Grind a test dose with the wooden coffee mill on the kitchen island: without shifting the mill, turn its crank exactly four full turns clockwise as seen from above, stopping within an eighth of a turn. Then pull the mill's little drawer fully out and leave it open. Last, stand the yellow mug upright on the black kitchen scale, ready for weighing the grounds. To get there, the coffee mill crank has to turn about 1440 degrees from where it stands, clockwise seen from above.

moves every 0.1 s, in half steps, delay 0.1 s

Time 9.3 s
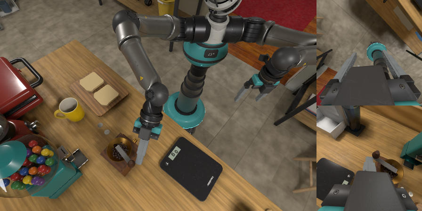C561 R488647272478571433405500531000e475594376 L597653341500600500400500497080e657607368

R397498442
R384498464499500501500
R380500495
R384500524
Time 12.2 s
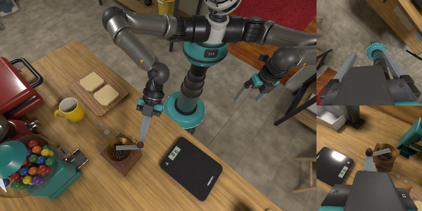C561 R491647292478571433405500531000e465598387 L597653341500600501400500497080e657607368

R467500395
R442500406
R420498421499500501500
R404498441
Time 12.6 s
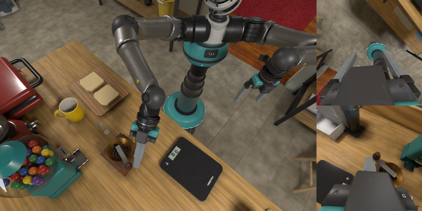C561 R486647270479571433405500530000e475598373 L597653341500600500400500497080e657607368

R391500466
R387500494
R388502523
R400500550
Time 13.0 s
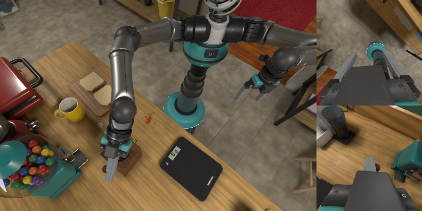C561 R465646261479571433405500530000e475604370 L597653341500600500400500497080e657607368

R418500577
R446502595
R475504606501500499500
R506504608
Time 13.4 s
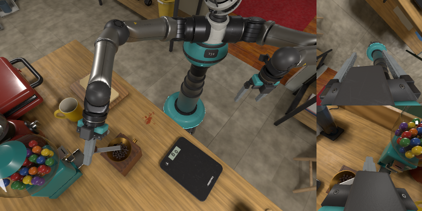C561 R447646276478570432405500530000e462607385 L597653341500600501400500497080e657607368

R533504605
R558502594
R578500578
R595498557
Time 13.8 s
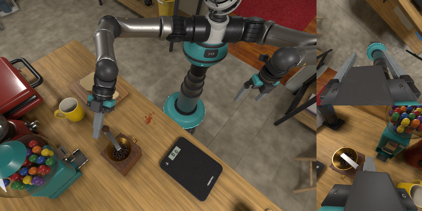C561 R452647298479570432405500530000e452618404 L596653341500600501400500497080e657607368

R606498537
R609498510
R609498480
R597500453
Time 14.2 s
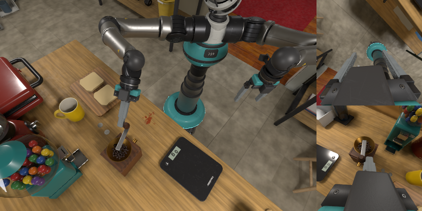C561 R473646307478570433405500531000e453617405 L597653341500600501400500497080e657607368

R581500429e555422415
R557498408499498499500
R531500394
R498500391
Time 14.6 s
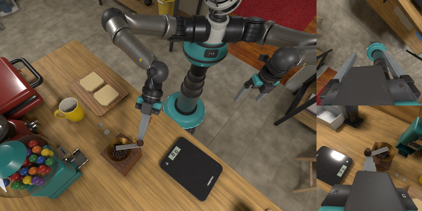C561 R491647293478571433405499531000e464599387 L597653341500600500400500497080e657607368

R469498394
R441496405499500501500
R419496417
R414498440
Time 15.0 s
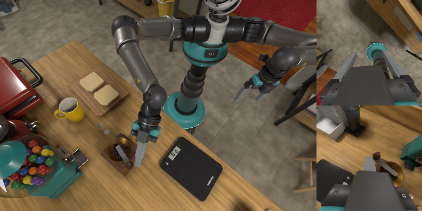C561 R487647270479571433405500531000e475598373 L597653341500600500400500497080e657607368

R422500468
R447498489
R473498497
hold
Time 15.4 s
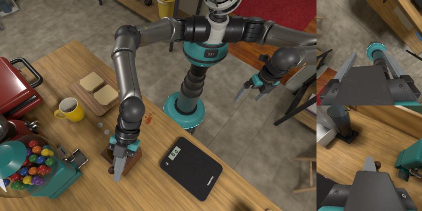C561 R473647262479571433405500530000e476602369 L597653341500600500400500497080e657607368

hold
hold
hold
R476500497
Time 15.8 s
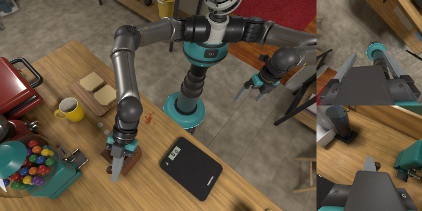C561 R472647261479571432405500530000e476603369 L597653341500600501400500497080e657607368

R449500497
R422502512
R408500532
R409500558500500500500
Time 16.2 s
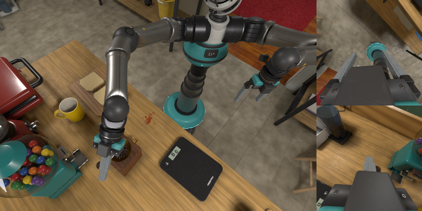C561 R459647263478571433405500531000e474605370 L597653341500600501400500497080e657607368

R427500580
R457502598
R485502605501500499500
R514504606
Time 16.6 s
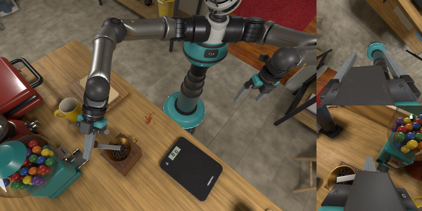C561 R446646281478570432405500530000e461607386 L597653341500600501400500497080e657607368

R539504600
R562502590
R581498575500500500500
R596498553
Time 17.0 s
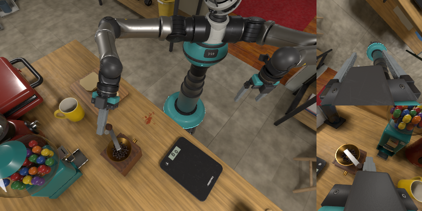C561 R455647301478570432405500531000e452619405 L597653341500600501400500497080e657607368

R606498531
R607498503
R606500477
R593500448
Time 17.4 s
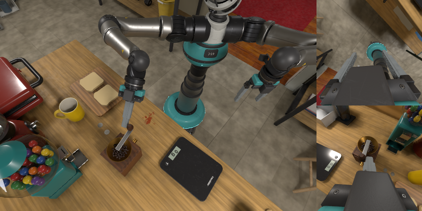C561 R477646306478570433405499531000e453616404 L597653341500600501400500497080e657607368

R579500426e555422418
R553498406e559448417
R527498395
R494498392
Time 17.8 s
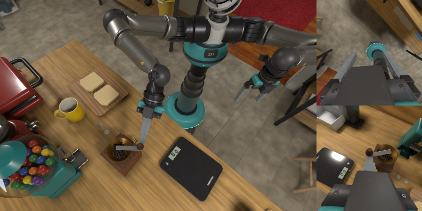C561 R492647289478571433405499531000e464600387 L597653341500600500400500497080e657607368

R468498396
R442498406
R422498420
R401498441
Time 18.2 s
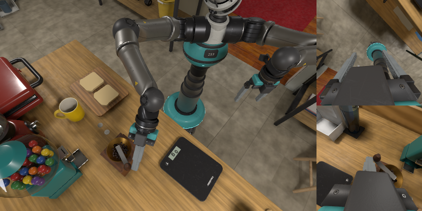C561 R485647268479572433405500531000e475599373 L597653341500600500400500497080e657607368

R391498463
R384500491
R389500517
R399500546
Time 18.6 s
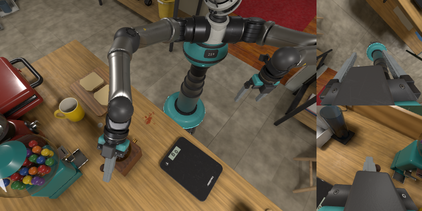C561 R463647262479571433405501530000e475605369 L597653341500600501400500497080e657607368

R414500569
R440502592
R467502600
R493504585
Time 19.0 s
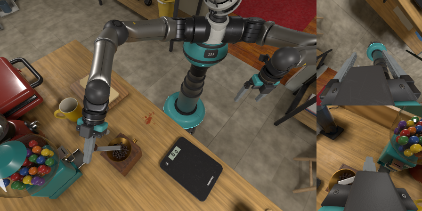C561 R447646278479570432405500530000e463607383 L597653341500600501400500497080e657607368

R508504560
R510502532
hold
hold
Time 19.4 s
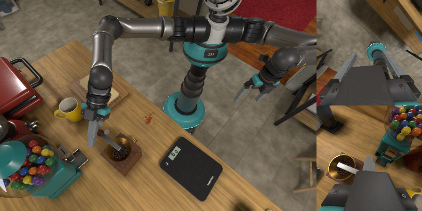C561 R447646289478570432405500530000e456612396 L597653341500600501400500497080e657607368

hold
hold
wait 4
R490496501
R481494509
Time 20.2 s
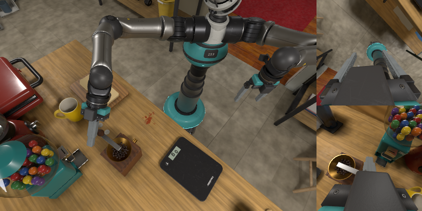C561 R447646289479571433405500530000e456612396 L597653341500600501400500497080e657607368

R476496536506506497500
R478500563509510495500
R502510579512514492500
R528522585515516492500
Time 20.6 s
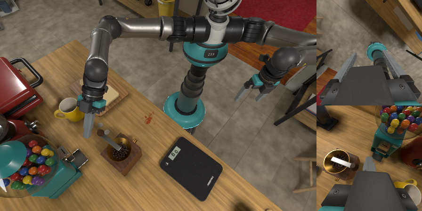C561 R442646298477574437406501535000e454615401 L597653341500600501400500497080e657607368

R556530571516516494500
R575534551515516492536
R589536527516518491500
R594536509517518492500
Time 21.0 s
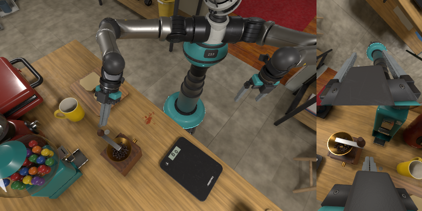C561 R455652311475581448411502546006e452621406 L597653341500600501400500497080e657607368

R595538495517516492500
R591536485515516492500
R583530479512514492500
R572526475510512493500
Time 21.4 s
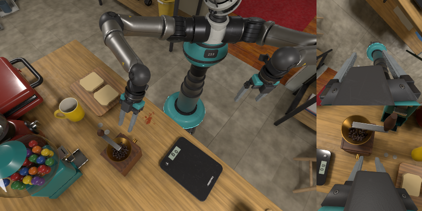C561 R475660310473588461418500557036e457607395 L597653341500600501400500497080e657607368

R552518480506508495500
R533512489
R514506495501500499500
hold
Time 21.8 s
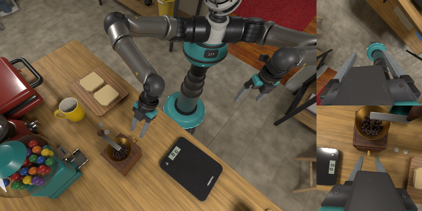C561 R485664307474590466421500561036e465601384 L597653341500600501400500497080e657607368

hold
hold
hold
hold
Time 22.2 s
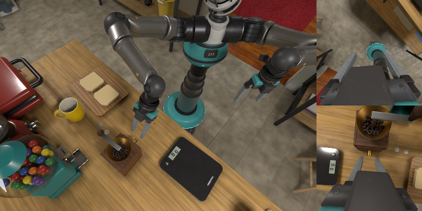C561 R485664306474591467421500561036e466601384 L597653341500600501400500497080e657607368

R499498501
hold
R499500501
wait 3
R497512497
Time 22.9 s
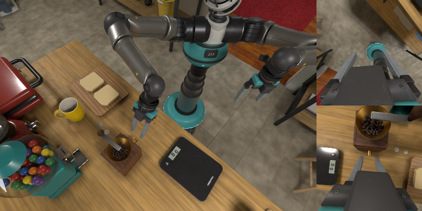C561 R485664307474591466421500561036e465601384 L597653341500600501400500497080e657607368

R493526493
R489546488e498520489
R488556484e499524484
R489550485
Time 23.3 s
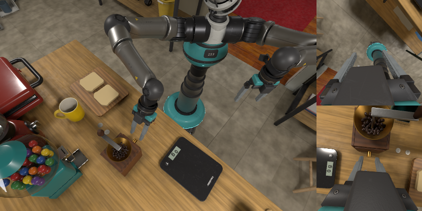C561 R484669305474591467421500561036e465603382 L597653341500600501400500497080e657607368

R493534490
R496518496499502499500
hold
R500500500500500500500
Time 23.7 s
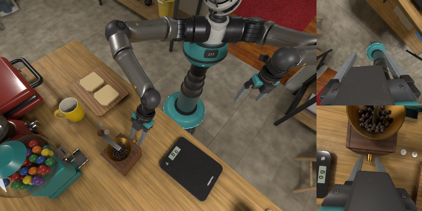C561 R482677303474591467421500561036e466606380 L597653341500600501400500497080e657607368

R500498500500500500464
R500500500500500500500
R500500500
hold
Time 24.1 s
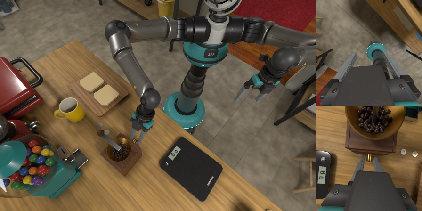C561 R482677303474591467421500562022e466606380 L597653341500600501400500497080e657607368

hold
hold
R501500501
R507500510
R516500521
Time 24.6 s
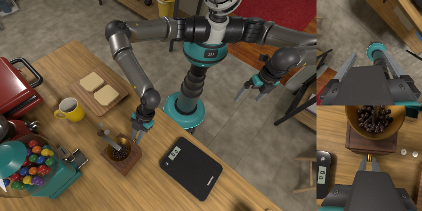C561 R482677303474591467421500562015e466606380 L597653341500600501400500497080e657607368

R528500534
R537500544
R539500546
R533498540
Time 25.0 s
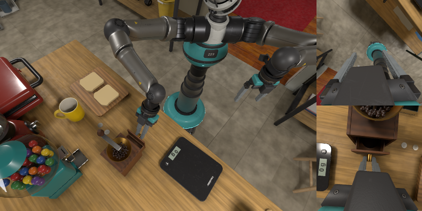C561 R487678310474590466421500562015e464605382 L597653341500600501400500497080e657607368

R525498528
R517498519
R512498511
hold
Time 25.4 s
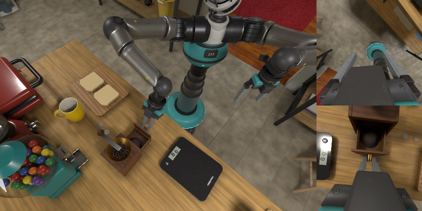C561 R492678316473591467421500562015e464604384 L597653341500600501400500497080e657607368

hold
hold
R501498501500498500521
hold
hold
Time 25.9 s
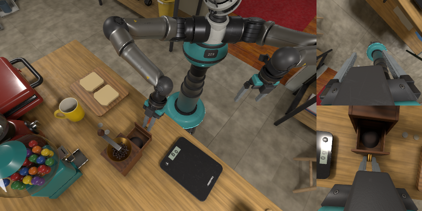C561 R493678317474590467421500562015e464604384 L597653341500600501400500497080e657607368

hold
R500502500
hold
R503496503
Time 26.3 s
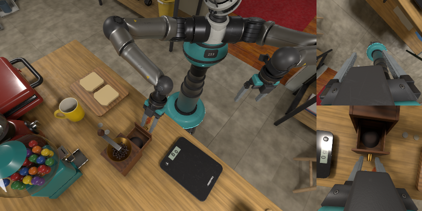C561 R493677317474590466421500561036e464604384 L597653341500600501400500497080e657607368

R505486509
R500468518497498500500
R490452533494494503500
R467446544491490505500
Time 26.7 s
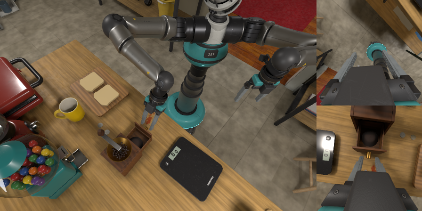C561 R493673320474590465420501560036e463604386 L597653341500600501400500497080e657607368

R440450546490486507500
R420462543488486505500
R412474537487486506500
R408482532488486508500e490658576
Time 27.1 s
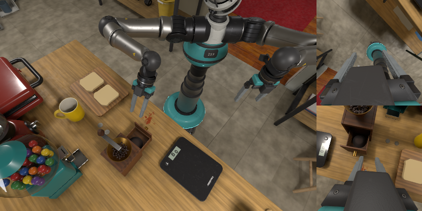C561 R479663329475585454415502552036e452618405 L597653341500600501400500497080e657607368

R404486531488486508500e511640569
R397490529488486511500
R397492526488486511500
R395494524488486508500
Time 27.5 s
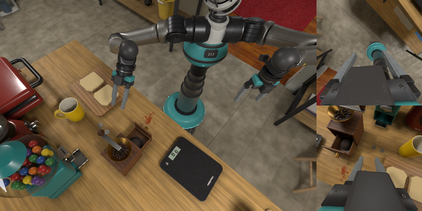C561 R459659335476579443409502541036e453649420 L597653341500600501400500497080e657607368

R394496523488486508500
R396496522488488508500
R397496520491492508500
R401494519494496505500
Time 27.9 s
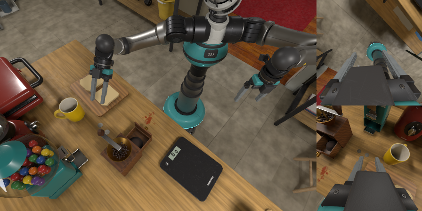C561 R437658340479572434405501532036e459661427 L597653341500600501400500497080e657607368

R411496518
R429496513
R451498509501500501500e492482500
R473498506
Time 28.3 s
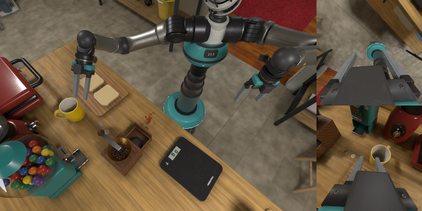C561 R420657343479571432405501530036e459661427 L597653341500600501400500497080e657607368

hold
hold
hold
hold
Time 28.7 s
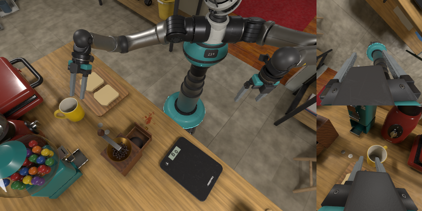C561 R418657344479571433405500530036e458659428 L597653341500600501400500497080e657607368

hold
R501502499
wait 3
R497506494
R496516487
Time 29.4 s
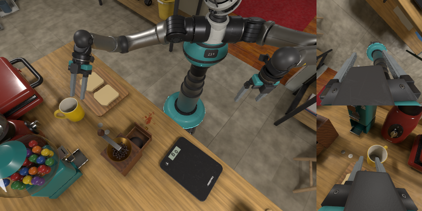C561 R418657343479571433405500530036e458659428 L597653341500600501400500497080e657607368

R496528474
R493540466
R492544461
R492542464
